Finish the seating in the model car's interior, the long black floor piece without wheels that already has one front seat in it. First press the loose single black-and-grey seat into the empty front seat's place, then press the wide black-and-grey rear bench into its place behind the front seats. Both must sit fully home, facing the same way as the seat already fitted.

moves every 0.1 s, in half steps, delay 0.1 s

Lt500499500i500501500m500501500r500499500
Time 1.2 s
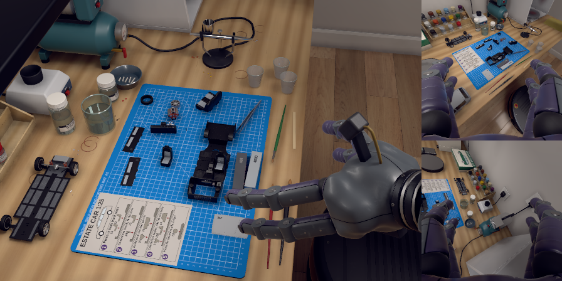C546 R458575493434557451426462556151t522413676i522587676m478587676r478413676e575614548 L524624352448556565577497564151t522588676i522412676m478412676r478588676e641650326

L494502507500498500500t500491500i500509500m500509500r500491500
L487506517499494498500t500488500i500512500m500512500r500488500
L479510530497492497500t500489500i500511500m500511500r500489500
L472514540495488496500t500492500i500511500m500511500r500489500
L462518550493484494500t500495500i500511500m500511500r500489500
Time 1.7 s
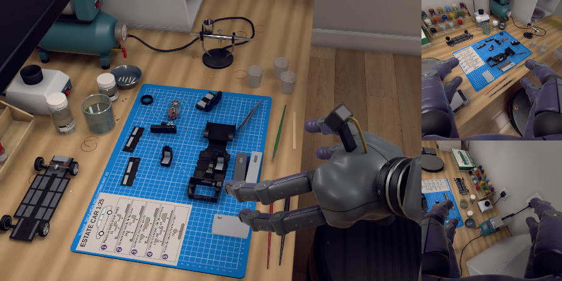C546 R457575493434557451426462556151t522413676i522587676m478587676r478413676e575614548 L520626357446558561574496568130t522575676i522425676m478425676r478575676e641650325

L455524560493482494500t500495500i500511500m500511500r500489500
L449526567493480494500t500494500i500511500m500511500r500489500
L445528572491478494500t500493500i500511500m500511500r500489500
L445528574491476494500t500492500i500511500m500511500r500489500
L443530573492476492500t500492500i500512500m500512500r500488500e416480458
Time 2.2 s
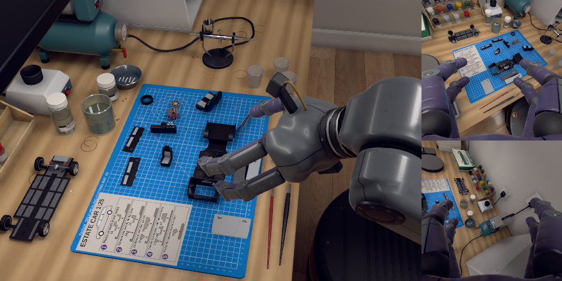C546 R458575493434557451426462556151t522413676i522587676m478587676r478413676e575614548 L506633374441566546560497580103t522565676i522442676m478442676r478558676e633647318

L445528572492478492500t500491500i500512500m500512500r500488500e400478462
L447528566491480494500t500491500i500512500m500512500r500488500e394476469
L451526559493480494500t500491500i500512500m500512500r500488500
L457522552495482495500t500491500i500505500m500505500r500495500e403468482
L463520546495486496500t500489500i500505500m500505500r500495500e409458483
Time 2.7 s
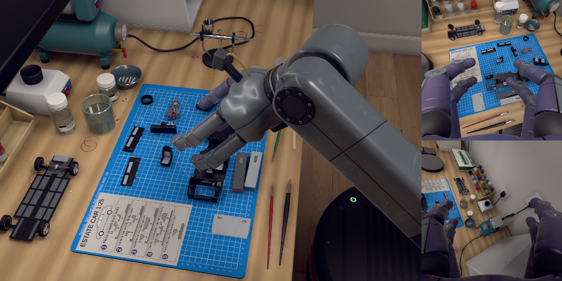C546 R457576493434557451426462556151t522413676i522587676m478587676r478413676e575614548 L492642392438573529542500591072t522551676i522460676m478460676r478540676e606641309

L462522541495486496500t500488500e417476502
L459526543495484495500t500498499i500506499m500506499r500494499e419506532
L458526547495484495500t500488497i500521495m500521495r500479495e424524552
L461526545495486495500t500495499i500507499m500507499r500493499e433528556
L464524540495488495500t500484497i500516496m500516496r500484496e445526556
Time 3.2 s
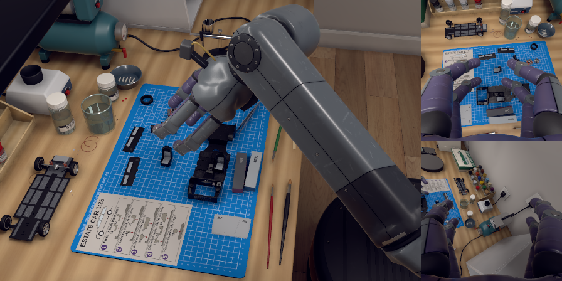C546 R457575493434557451426462556151t522413676i522587676m478587676r478413676e575614548 L482648402438577517530503596052t522540675i522468675m478468675r478532675e583638313

L469522531497488497500t500502501i500488502m500488502r500512502
L473522524496490499500
L477520515
L483516510500498500500t500503501
L491510504
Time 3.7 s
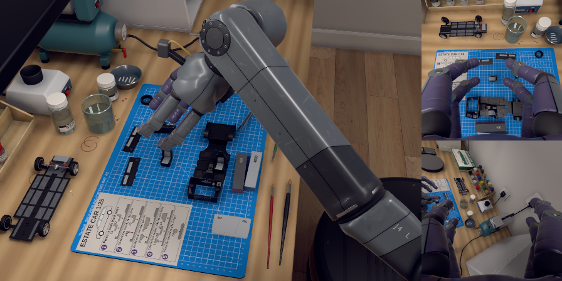C546 R457575493434557451426462556151t522413676i522587676m478587676r478413676e575614548 L473655410440579508520506598052t522536675i522464675m478464675r478536675e572643325

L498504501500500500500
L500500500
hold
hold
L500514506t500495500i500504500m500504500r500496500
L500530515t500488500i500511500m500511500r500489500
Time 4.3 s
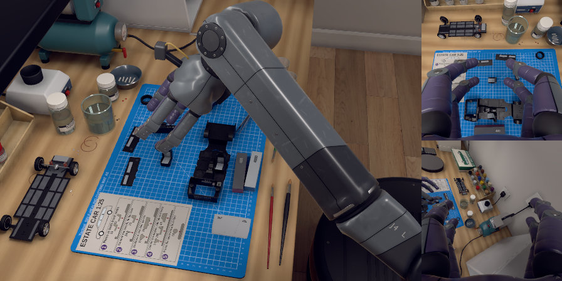C546 R457575493434557451426462556151t522413676i522587676m478587676r478413676e575614548 L472656411440579508520505598054t522537676i522463675m478463675r478537675e571643326

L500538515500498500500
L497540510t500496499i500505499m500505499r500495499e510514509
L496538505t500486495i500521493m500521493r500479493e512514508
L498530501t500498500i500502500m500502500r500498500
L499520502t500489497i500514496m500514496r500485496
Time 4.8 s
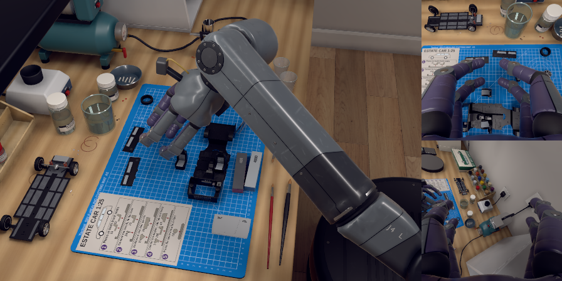C546 R457575493434557451426462556151t522413676i522587676m478587676r478413676e575614548 L471666413440580507519506598019t522520673i522482672m478482672r478518672e573646328

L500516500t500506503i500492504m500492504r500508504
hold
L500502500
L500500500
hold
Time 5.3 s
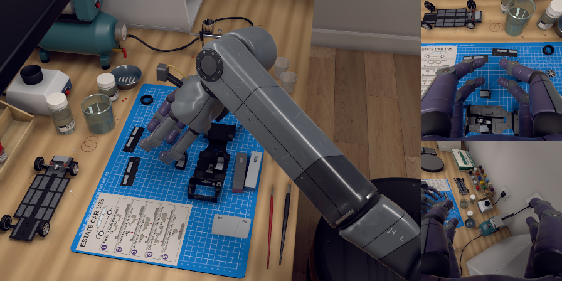C546 R457575493434557451426462556151t522413676i522587676m478587676r478413676e575614548 L471669413440579507519505598029t522524676i522476676m478476676r478524676e574647328

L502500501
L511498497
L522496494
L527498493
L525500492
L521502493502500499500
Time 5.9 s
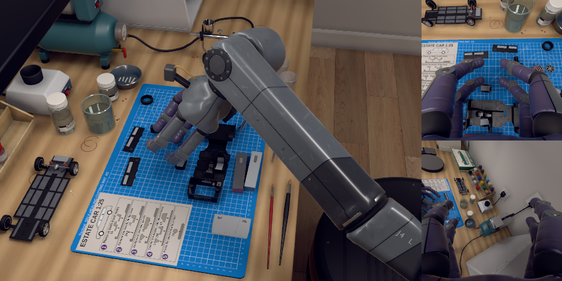C546 R457575493434557451426462556151t522413676i522587676m478587676r478413676e575614548 L475669412440579507519506598030t522524676i522476676m478476676r478524676e576646325

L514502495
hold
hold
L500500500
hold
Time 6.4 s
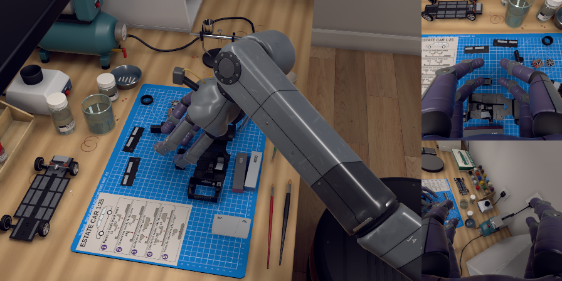C546 R457575493434557451426462556151t522413676i522587676m478587676r478413676e575614548 L478669412440580508519504598030t522524676i522476676m478476676r478524676e579645323

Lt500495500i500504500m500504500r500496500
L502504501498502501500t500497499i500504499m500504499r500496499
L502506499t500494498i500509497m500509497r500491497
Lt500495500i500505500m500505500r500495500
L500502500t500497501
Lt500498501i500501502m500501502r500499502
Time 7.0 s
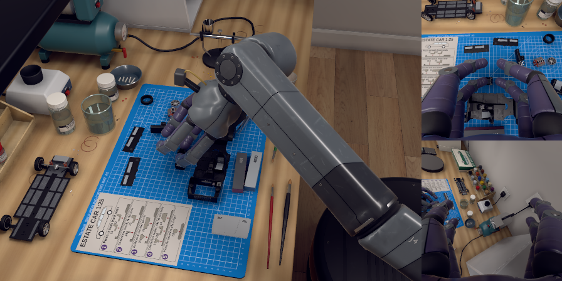C546 R457575493434557451426462556151t522413676i522587676m478587676r478413676e575614548 L479670411440579508520506598016t522517675i522483675m478483675r478517675e579645323

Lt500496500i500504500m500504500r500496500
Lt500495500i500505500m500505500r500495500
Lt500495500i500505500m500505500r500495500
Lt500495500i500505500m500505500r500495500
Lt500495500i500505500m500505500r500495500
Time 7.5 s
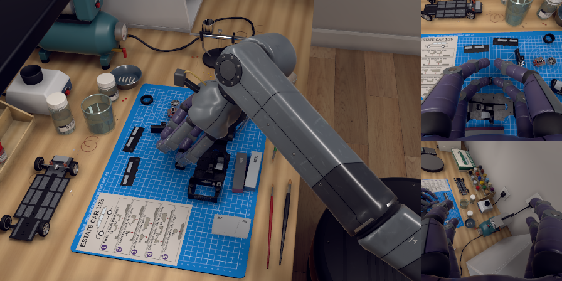C546 R457575493434557451426462556151t522413676i522587676m478587676r478413676e575614548 L479670411440579508520506598005t522512676i522487676m478487676r478513676e579645323

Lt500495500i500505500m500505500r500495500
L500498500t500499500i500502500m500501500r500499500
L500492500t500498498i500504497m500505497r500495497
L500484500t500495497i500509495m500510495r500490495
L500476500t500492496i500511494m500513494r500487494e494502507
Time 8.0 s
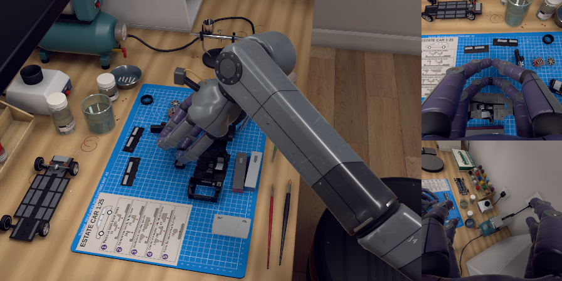C546 R457575493434557451426462556151t522413676i522587676m478587676r478413676e575614548 L479669411440579508520505598000t522508675i522492675m478490676r478510676e579645323

L500472500t500498499i500502499m500504498r500496498
L500472500
L501476498t500499499
L500486500
hold
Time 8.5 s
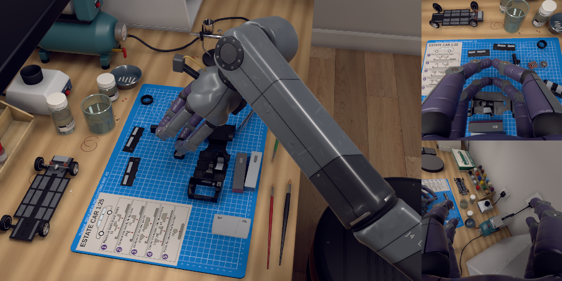C546 R457575493434557451426462556151t522413676i522587676m478587676r478413676e575614548 L479663411440579508520506598000t522508675i522491675m478490675r478510675e577645323

hold
hold
L511490499500498500500t500498500
L523482498
L536482495500496500500
L543492495500494500500i500503499
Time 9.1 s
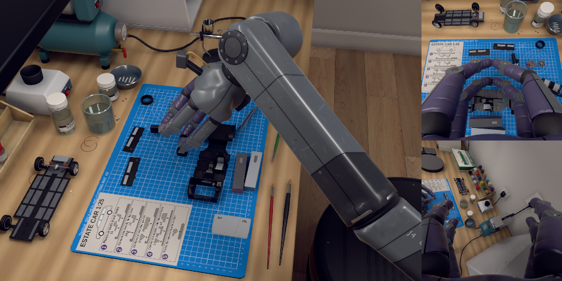C546 R457575493434557451426462556151t522413676i522587676m478587676r478413676e575614548 L481660411440579507519505598000t522508675i522491675m478490675r478510675e577644323

L536508495500494500500
L526524497500496500500e514494485
L515528500e507488483
L506526500e501486488
L500518500e500490492
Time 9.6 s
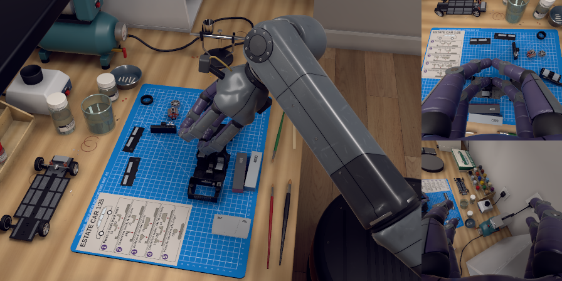C546 R457575493434557451426462556151t522413676i522587676m478587676r478413676e575614548 L489663410439579505515505599000t522508676i522491675m478490675r478510675e580642318

L500510500
L500504500
hold
hold
hold
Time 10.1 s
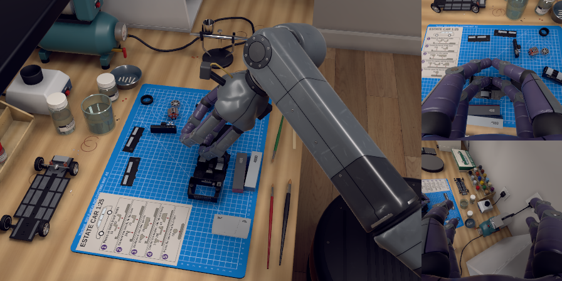C546 R457575493434557451426462556151t522413676i522587676m478587676r478413676e575614548 L489666410439579505515505599000t522508676i522491675m478490675r478510675e581641317

L501504498
L501510498
L501510498
L500508500
L500508500
L500506500
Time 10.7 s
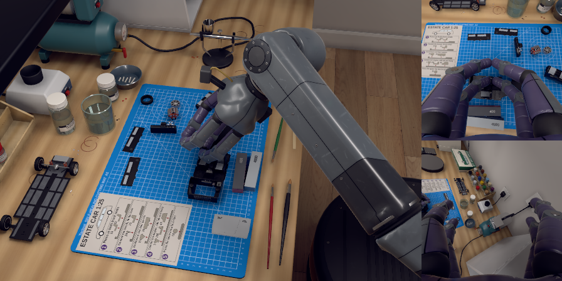C546 R457575493434557451426462556151t522413676i522587676m478587676r478413676e575614548 L489668410439579505515505599000t522508676i522491675m478490675r478510675e581641317

L500504500
L500504500
L500504500
L500504500
L502504501
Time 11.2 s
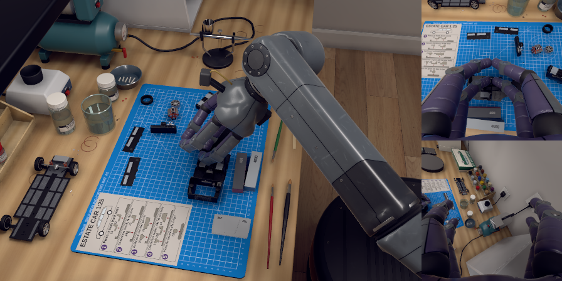C546 R457575493434557451426462556151t522413676i522587676m478587676r478413676e575614548 L489670410439579505515505599000t522508676i522491675m478490675r478510675e582641317

L502504501
L500504500
hold
hold
L500498500t500499499m500504499r500496499
L500494500t500506500i500496500m500497500r500503500
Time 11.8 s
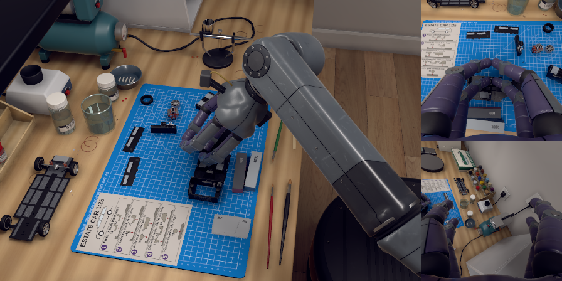C546 R458575493434557451426462556151t522413676i522587676m478587676r478413676e575614548 L489670410439579505515505599000t522508676i522491675m478490675r478510675e582641316

L499484502t500519501i500482501m500483501r500517501
L502472507t500524500i500473501m500475500r500525500
L505464518500498500500t500522500i500477501m500477500r500523500
L507460527500496500500
L508466531502486501500t500505500e463512538
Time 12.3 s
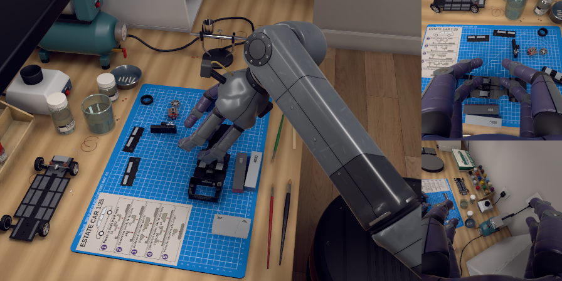C546 R458575493434557451426462556151t522413676i522587676m478587676r478413676e575614548 L490665412439579505515505599043t522531676i522469676m478469676r478531676e579641318

L508476533506472502500e453508543
L508480539508462500500e440504554
L511480544508456500500e429498563
L511482551508454502500e419484567
L512484553509452505500e415468568
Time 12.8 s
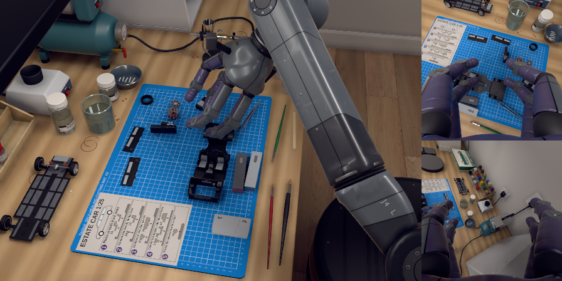C546 R457575493434557451426462556151t522413676i522587676m478587676r478413676e575614548 L492658421439579492487500599053t522536676i522464676m478463676r478537676e565643332

L511488544507460504500e425458556
L508494531506472502500e441456534
L506498522504482501500e445440518
L504498518504484501500e442420509
L504496516504484501500e445418512
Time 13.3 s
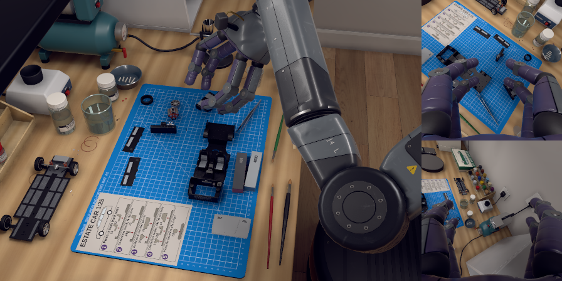C546 R457575493434557451426462556151t522413676i522587676m478587676r478413676e575614548 L495655432441578477456493590053t522536676i522464676m478463676r478537676e545631344

L504498518504484501500e455430519
L504498518504484499500e464440525
L504498522504480499500e463436536
L508498531504472501500e458426555
L508498538505466504500e459416568
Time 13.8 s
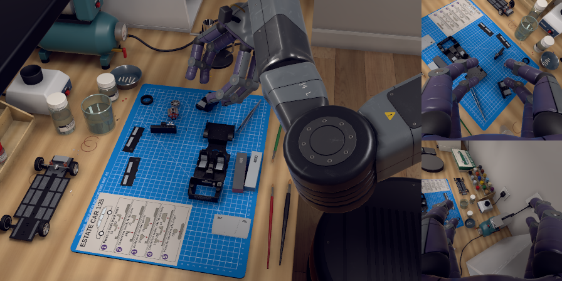C546 R457575493434557451426462556151t522413676i522587676m478587676r478413676e575614548 L496655436445577470442490581053t522536676i522464676m478463676r478537676e533611350

L510498540505464505500e467424574
L508500539505464505500e478438575
L509500536503472503500e487458563
L507500529501482502500e494476546
L505502520502492501500e498488531
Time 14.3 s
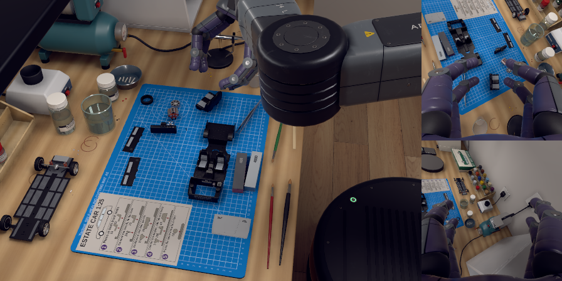C546 R457575493434557451426462556151t522413676i522587676m478587676r478413676e575614548 L498655445452576457421484560053t522536676i522464676m478463676r478537676e525593370

L503502511e498484514
L501500504e499488504
Le499492502
hold
hold
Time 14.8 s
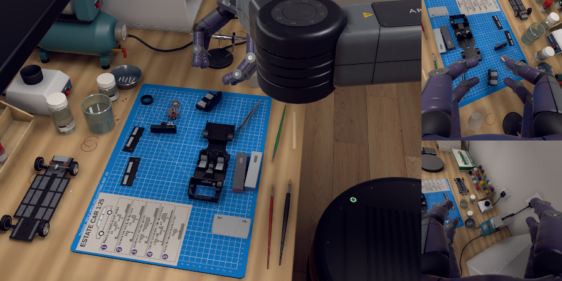C546 R457575493434557451426462556151t522413676i522587676m478587676r478413676e575614548 L499655449454576454418483555053t522536676i522464676m478463676r478537676e525590374

hold
L495514495t500492500i500509500m500508500r500492500e500494500
L491530489t500488500i500512500m500511500r500489500e499486496
L489540487i500506500m500511500r500489500e499484496
L491544489i500505500m500504500r500496500e499484502
